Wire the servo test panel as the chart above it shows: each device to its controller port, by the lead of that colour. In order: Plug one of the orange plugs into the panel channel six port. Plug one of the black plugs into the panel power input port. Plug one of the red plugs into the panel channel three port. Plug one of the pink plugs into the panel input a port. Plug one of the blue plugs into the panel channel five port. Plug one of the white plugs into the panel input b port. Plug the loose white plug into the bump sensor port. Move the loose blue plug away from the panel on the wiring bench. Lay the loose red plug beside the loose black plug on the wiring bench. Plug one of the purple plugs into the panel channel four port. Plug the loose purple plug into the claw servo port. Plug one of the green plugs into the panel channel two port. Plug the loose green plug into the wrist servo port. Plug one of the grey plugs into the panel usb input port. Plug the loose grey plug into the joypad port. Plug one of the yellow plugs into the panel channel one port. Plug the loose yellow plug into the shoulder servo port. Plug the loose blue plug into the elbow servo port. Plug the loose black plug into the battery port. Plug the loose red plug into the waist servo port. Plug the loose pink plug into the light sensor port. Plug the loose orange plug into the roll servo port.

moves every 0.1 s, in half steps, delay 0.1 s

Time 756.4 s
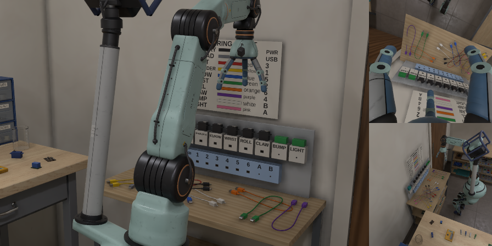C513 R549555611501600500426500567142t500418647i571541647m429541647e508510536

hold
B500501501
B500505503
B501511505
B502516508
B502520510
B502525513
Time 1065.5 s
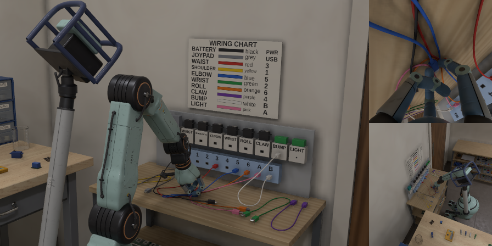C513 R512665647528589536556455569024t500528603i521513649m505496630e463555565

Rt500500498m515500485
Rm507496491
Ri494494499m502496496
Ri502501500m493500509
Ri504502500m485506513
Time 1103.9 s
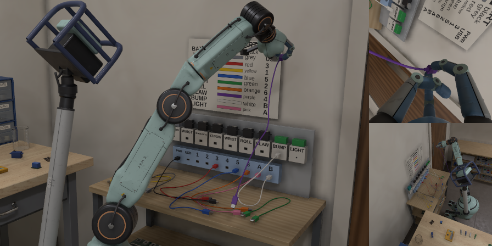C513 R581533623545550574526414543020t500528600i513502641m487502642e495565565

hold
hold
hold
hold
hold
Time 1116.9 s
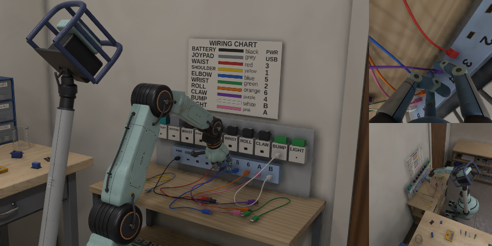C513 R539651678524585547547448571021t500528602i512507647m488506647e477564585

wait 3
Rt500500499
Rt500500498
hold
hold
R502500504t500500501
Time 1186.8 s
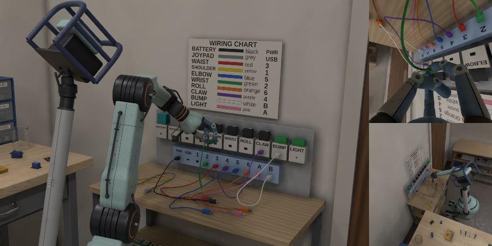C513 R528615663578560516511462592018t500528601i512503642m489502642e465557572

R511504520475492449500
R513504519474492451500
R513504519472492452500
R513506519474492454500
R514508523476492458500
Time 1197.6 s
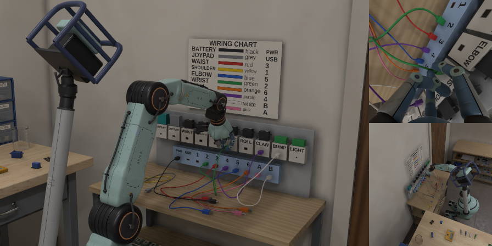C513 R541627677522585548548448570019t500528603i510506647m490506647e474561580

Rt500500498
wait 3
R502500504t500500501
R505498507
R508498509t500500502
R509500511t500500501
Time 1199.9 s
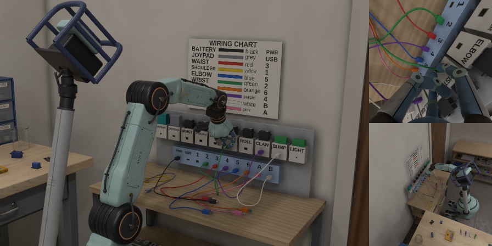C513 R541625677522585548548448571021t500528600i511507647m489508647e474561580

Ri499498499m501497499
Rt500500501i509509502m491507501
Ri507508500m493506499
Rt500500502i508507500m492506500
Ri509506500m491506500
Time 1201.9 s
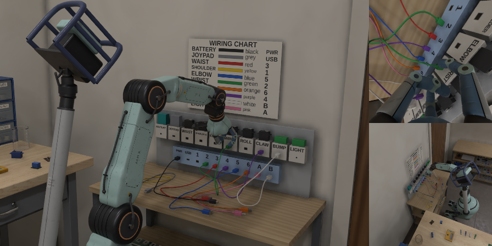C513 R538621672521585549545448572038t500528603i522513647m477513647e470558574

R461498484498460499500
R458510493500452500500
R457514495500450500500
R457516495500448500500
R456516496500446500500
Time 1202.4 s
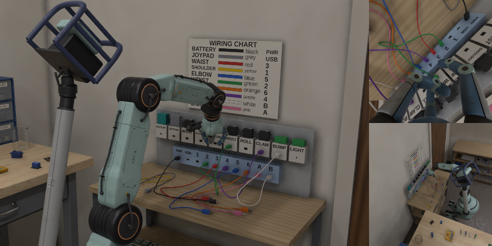C513 R526622669501585553513447584038t500528603i522513647m477513647e468558572

R456516499500446500500
R456516499500448500500
R456516499500448500500
R457516500500448500500
R456516502500448500500
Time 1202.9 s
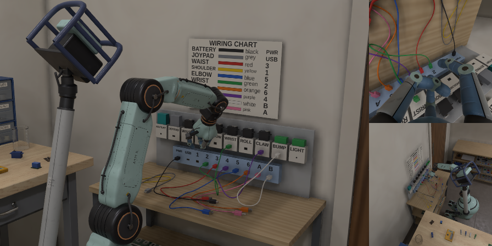C513 R515626668479585548475448581038t500528603i522513647m477513647e470559575

R455516501500448500500
R455516501501448498500
R453518502501446498500
R455516503500448500500
R454516505500448500500
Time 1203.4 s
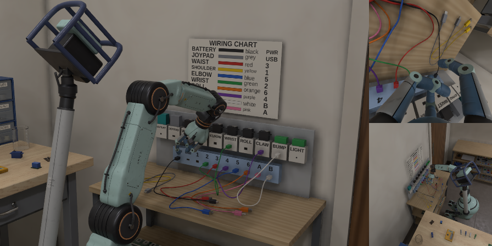C513 R500631667458585531435448555038t500528603i522513647m477513647e475562582

R454516508502448501500
R455516509502448501500
R455516509500448500500
R454516510500448500500
R453516512502448501500
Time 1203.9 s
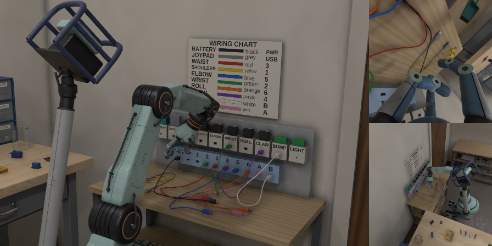C513 R487635669448585507416448517038t500528603i522513647m477513647e477567592

R453516512502448501500
R451516511502448501500
R450518512502448501500
R450518512500448500500
R450516509500448500500
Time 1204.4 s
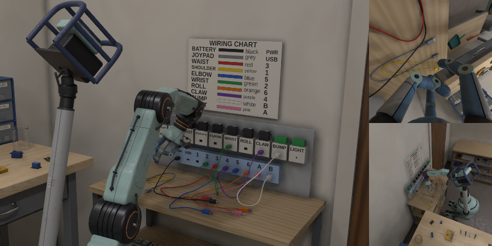C513 R474640671451585482419448474038t500528603i522513647m477513647e476574603

R450516509502450501500
R447516510502448501500
R448516511502448501500
R450516509502450501500
R448518508500450500500
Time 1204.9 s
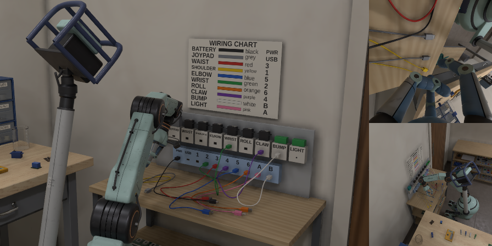C513 R460644673465585462441448438038t500528603i522513647m477513647e469581613

R449520507500452500500
R462528504500462503500
R473534503500474503500
R487530502500488500500
R494524500
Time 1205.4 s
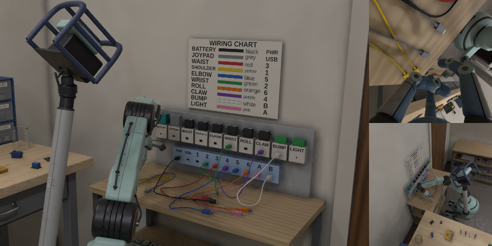C513 R451650674479585452466447422038t500528603i522513647m477513647e463585618

R498512499
hold
hold
R503508500500508500500
R504518498500516500500
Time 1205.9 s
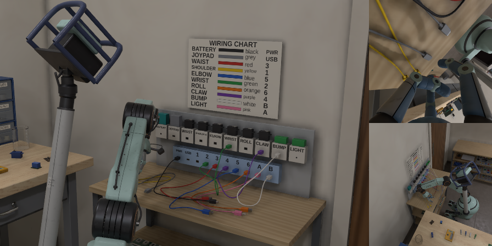C513 R450653674480585452466448422038t500528603i522513647m477513647e463585619

R505526497500522500500
R505532497500524500500
R504534495502522501500
R504536495501518498500
R503530497501510498500
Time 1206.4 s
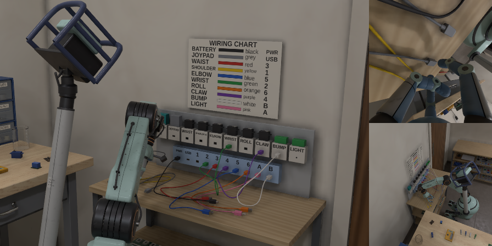C513 R451662673470585457452448430038t500528603i522513647m477513647e466584617

R500524500
R500514500
hold
hold
hold
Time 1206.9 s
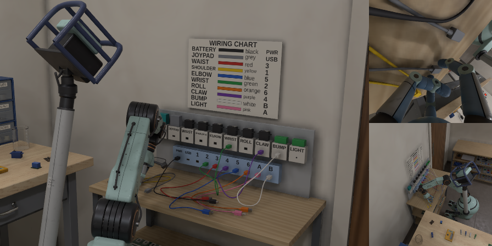C513 R451666673469585458450448431038t500528603i522513647m477513647e466585618

hold
Ri491495500m508495500
Ri485492495m514492496
Ri483490492m517490492
Ri483490491m517490491
Ri484492490m517492490
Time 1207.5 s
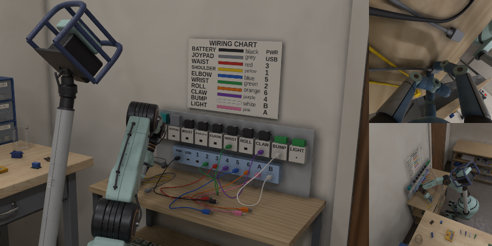C513 R451666673469585458450448431022t500528603i513504643m486505644e466584618

Ri482495489m518495489
Rm519498490
Ri482498490
hold
Rt500500498
hold
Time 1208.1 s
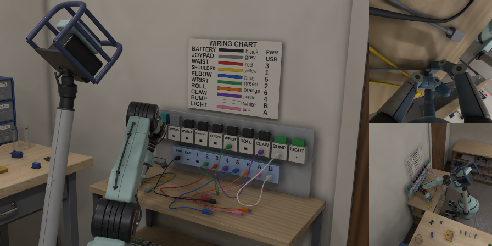C513 R451666673469585458450448431020t500528601i512502642m486503643e466584618

hold
R499490502
R502474501
R502454501500508500500
R504442501499516502500
R508434499499528502500
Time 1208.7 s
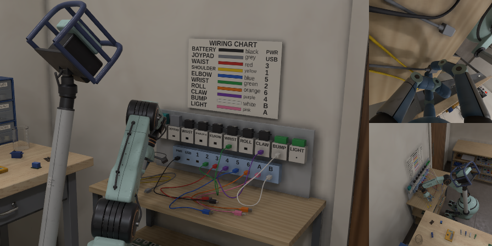C513 R451657673467585460446448434020t500528601i513502642m486503643e467582615

R511434499499540502500
R511434499499548502500
R513436500499550502500
R513434500499552502500
R511434499499552502500
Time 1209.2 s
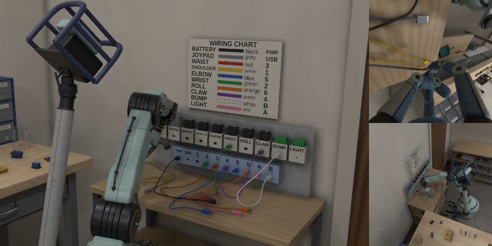C513 R454639674452585478423447464020t500528601i513502642m486503643e470573604

R510436498499552502500
R510436498499552502500
R510434498500552500500
R508436497500550500500
R505436497500550503500
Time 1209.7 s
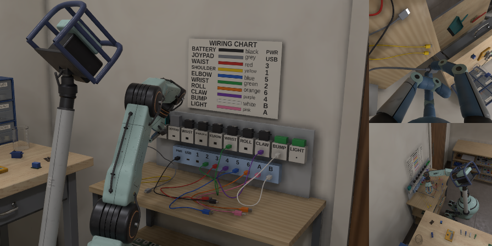C513 R457621674446584503416446505020t500528601i512502642m486503643e469564588

R507436498500550503500
R507436498500550500500
R504436498500552500500
R503434500502552501500
R503436500502550501500
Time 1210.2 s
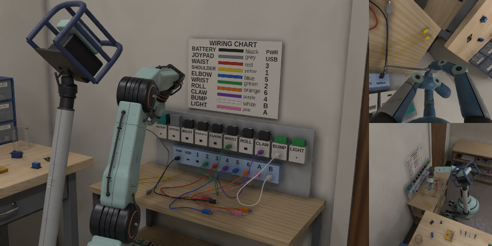C513 R458603674453583529429445544020t500528601i512502642m486503643e465557573

R503436500500552500500
R503434500500552500500
R503434500502552501500
R502434501502552501500
R502426501504544501500
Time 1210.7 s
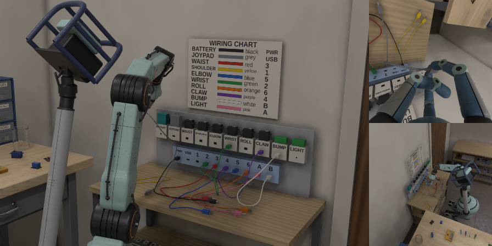C513 R460585675472583549459444571020t500528601i512502642m486503643e463555562

R503416503507534504500
R508406507512520505500
R509396508516510506500
R510392506520504507500
R510396506520500507500
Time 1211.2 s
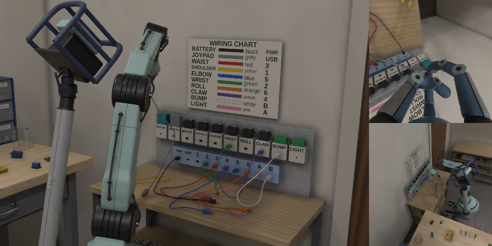C513 R462558677478575563475433570020t500528601i512502642m486503643e464555563

R510408506516498506500
R509422508515500505500
R508432507515500505500
R505438504513500503500
R505454504509500502500
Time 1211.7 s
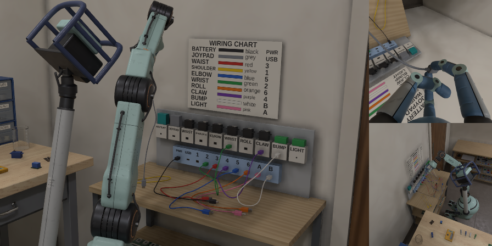C513 R464536678474564572478423561020t500528601i512502642m486503643e465558574

R502470504506498502500
R502486501
hold
hold
hold
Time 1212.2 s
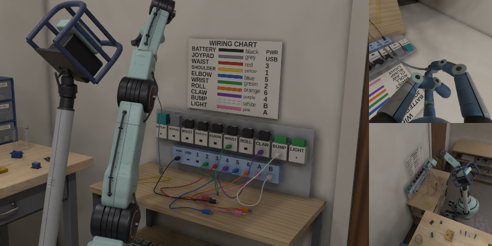C513 R464532678473562574479422558020t500528601i512502642m486503643e466559578

hold
hold
hold
hold
hold
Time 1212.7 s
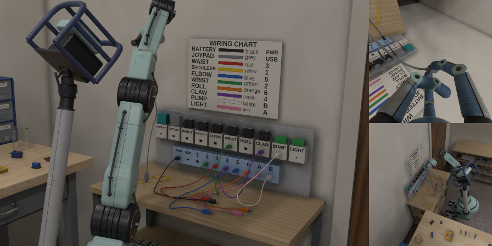C513 R464532678473562574479422558020t500528601i512502642m486503643e466559577

hold
hold
hold
hold
hold
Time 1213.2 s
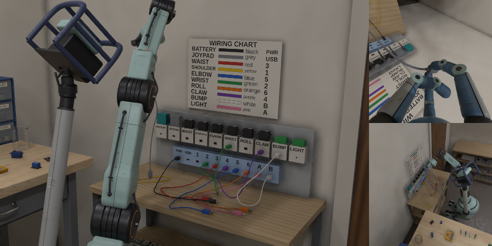C513 R464532678473562574479422558020t500528601i512502642m486503643e466559577

hold
hold
hold
hold
hold
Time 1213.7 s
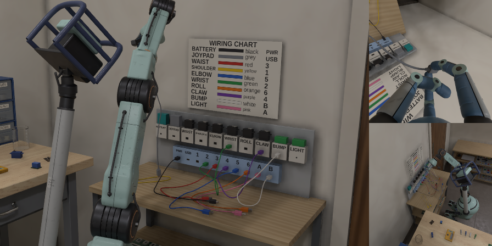C513 R464532678473562574479422558020t500528601i512502642m486503643e466559577

hold
hold
hold
hold
hold
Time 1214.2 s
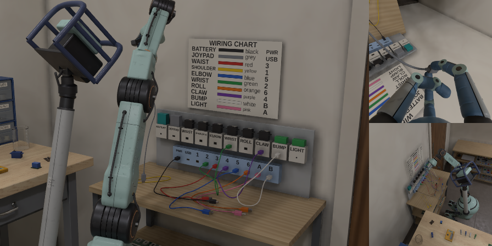C513 R464532678473562574479422558020t500528601i512502642m486503643e466559577

hold
hold
hold
hold
hold
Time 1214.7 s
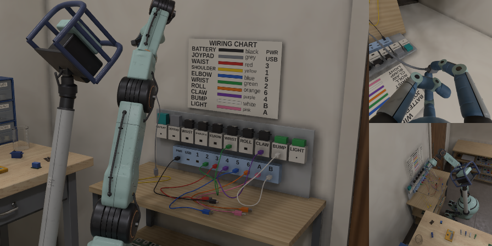C513 R464532678473562574479422558020t500528601i512502642m486503643e466559577

hold
hold
hold
hold
hold
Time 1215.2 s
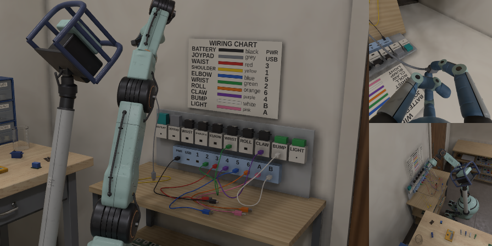C513 R464532678473562574479422558020t500528601i512502642m486503643e466559577

hold
hold
hold
hold
hold
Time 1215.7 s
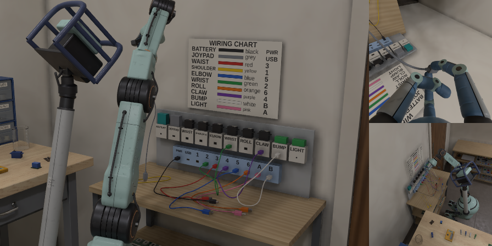C513 R464532678473562574479422558020t500528601i512502642m486503643e466559577

hold
hold
hold
hold
hold
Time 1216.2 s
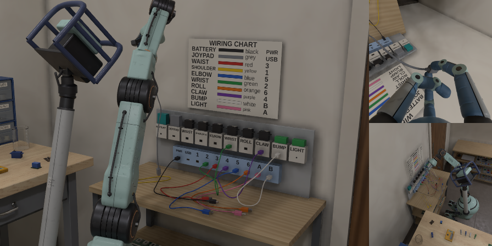C513 R464532678473562574479422558020t500528601i512502642m486503643e466559577

hold
hold
hold
hold
hold
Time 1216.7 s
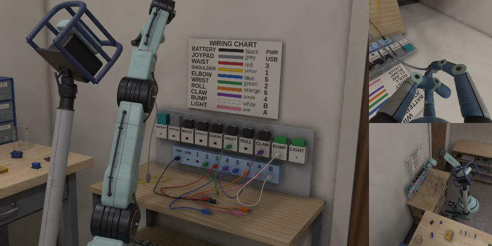C513 R464532678473562574479422558020t500528601i512502642m486503643e466559577

hold
hold
hold
hold
hold
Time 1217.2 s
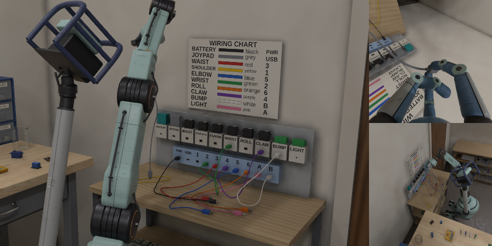C513 R464532678473562574479422558020t500528601i512502642m486503643e466559577

hold
hold
hold
hold
hold
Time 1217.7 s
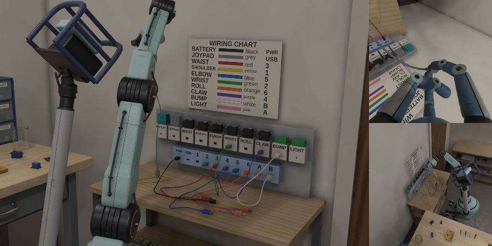C513 R464532678473562574479422558020t500528601i512502642m486503643e466559577

hold
hold
hold
R499500502500502500500
R499508504496510499500
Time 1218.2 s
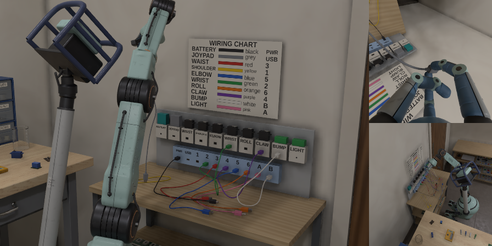C513 R464532679473562574479422558020t500528601i512502642m486503643e466559577

R500518506490520496500
R498526509487526497500
R495528509484530497500
R496526507486530498500
R498522509489524498500
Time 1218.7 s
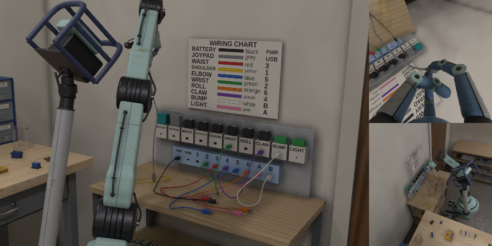C513 R464539681492571570493430571020t500528601i512502642m486503643e463559579

R499518502493514499500
R498516499496504499500
R498520493496500499500
R495530493494500500500
R494536492494500500500
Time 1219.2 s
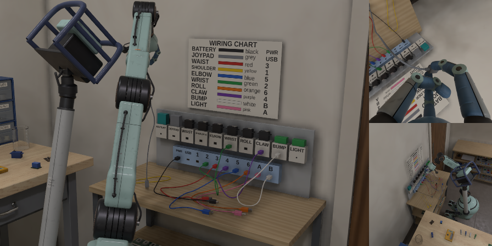C513 R464545680497575566497434575020t500528601i512502642m486503643e463558576

R494536489494500500500
R493540486493500499500
R492544485490500499500
R487552475487500500500
R485560466486500501500
